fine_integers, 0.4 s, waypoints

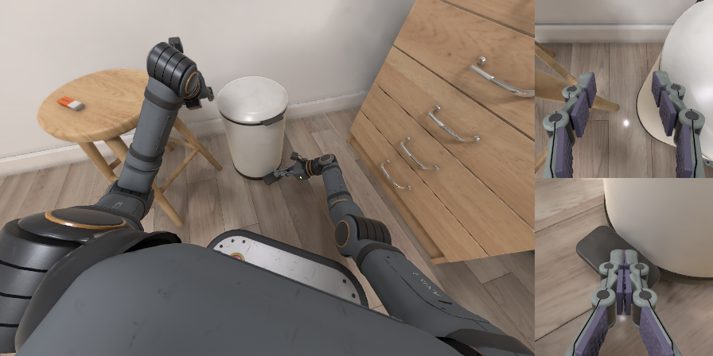R 553 119 68, -4 81 -58, 100 6 1, 0. L 516 378 405, 60 39 -70, 57 -82 3, 55. Camera 118 23 733, 50 17 -85, 32 -95 0
55286,11932,6773,-15919,-16922,-8297,0,51620,37828,40468,-25925,-8345,-11020,5483

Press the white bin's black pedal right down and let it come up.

55220,11927,5652,-16276,-16792,-8405,37,51626,37836,40465,-25920,-8346,-11026,5485
